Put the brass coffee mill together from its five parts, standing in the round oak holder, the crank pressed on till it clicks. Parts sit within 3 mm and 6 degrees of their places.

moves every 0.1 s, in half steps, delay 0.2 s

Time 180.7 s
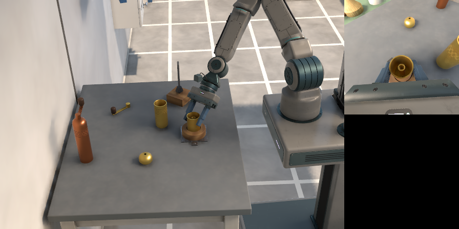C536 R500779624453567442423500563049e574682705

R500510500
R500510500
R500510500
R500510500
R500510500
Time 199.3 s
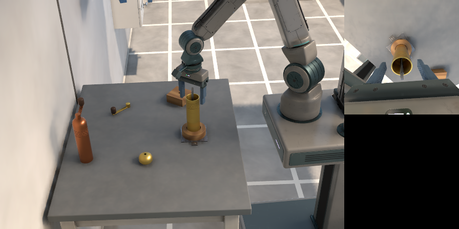C536 R502752626500600500417500555076e571644647

R427540443
R425560442
R427566443
R430568444
R430568444
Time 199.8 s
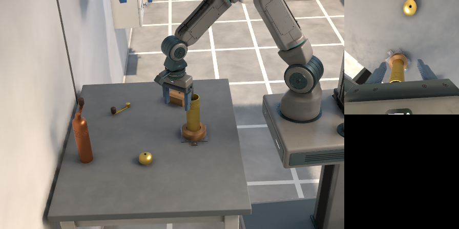C536 R485757613501600500416500555076e549655647

R430566444
R432566443
R433566445499500503500
R437560452e440570468
R450548462e453558474
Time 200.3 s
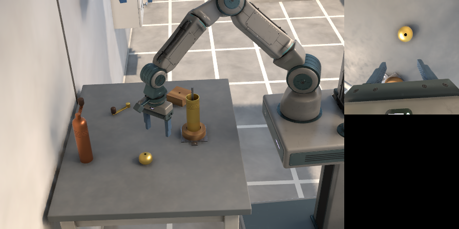C536 R467774598501600500416501555076e528672639

R466530475e471538482
R484514487e487518490
hold
hold
hold
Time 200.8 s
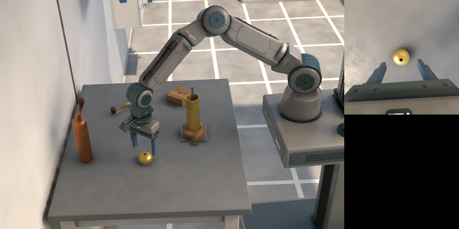C536 R458783591500600500417500555076e521682635

R499526498
R500550496
R500556496
R499540498
R501520502
